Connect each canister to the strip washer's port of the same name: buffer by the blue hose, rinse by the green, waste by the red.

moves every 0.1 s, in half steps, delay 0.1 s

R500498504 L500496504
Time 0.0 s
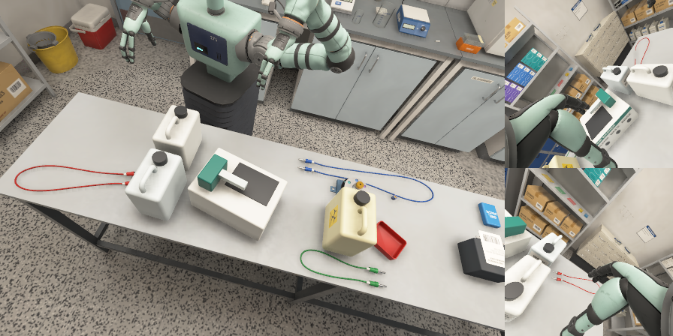C558 R426619416500600500452500412081t513490603i520589604m505590605e386589490 L518617399500600500548500588081t513510603i520411604m505411605e580623439

hold
Li501500500
Lm501500500
Li502500500m502500500
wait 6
Ri501500500
Rm501500500
Ri502500500m502500500
hold
hold
hold
hold
hold
B500502500
B499508500
B497516500
B496524500
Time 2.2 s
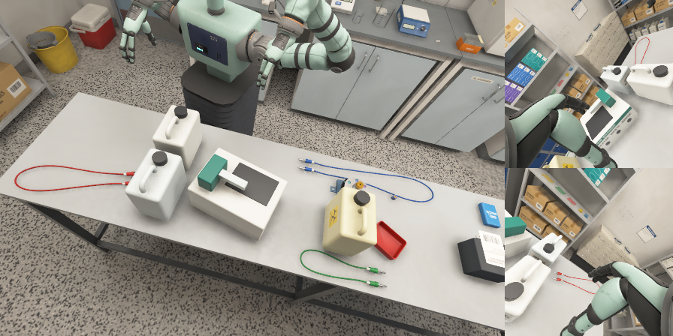C558 R427619416500600500452500412081t513490603i520589604m505590605e387589489 L519617399500600500548500588081t513510603i520411604m505411605e582623438

B495532500
R510496499 B494539500
B493546500
B492551500
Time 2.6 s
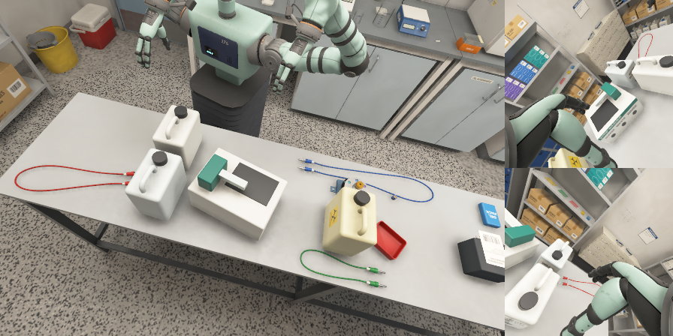C558 R440619411500600500452500412081t513490603i520589604m505590605e400589485 L532617394500600500548500588081t513510603i520411604m505411605e595623433

B491556500
B490560500
B490563500
B490566500
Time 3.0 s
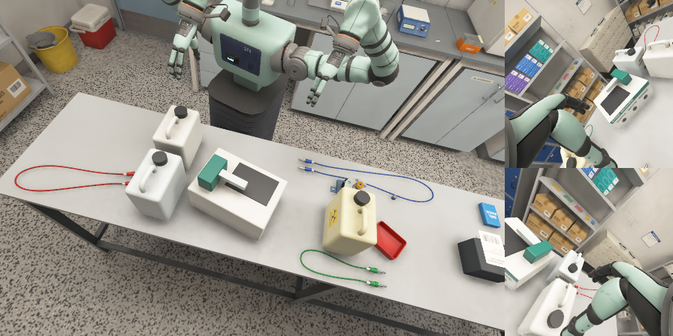C558 R464619403500600500452500412081t513490603i520589604m505590605e424589476 L556617385500600500548500588081t513510603i520411604m505411605e618623425

B489567500
L500498502 B489567500
B490567500
B490566500
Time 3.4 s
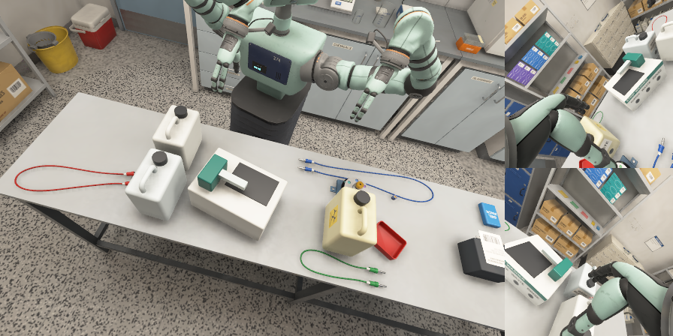C558 R493619392500600500452500412081t513490603i520589604m505590605e452589466 L585617375500600500548500588081t513510603i520411604m505411605e647623415

B490563500
B490560500
B491556500
B492550500
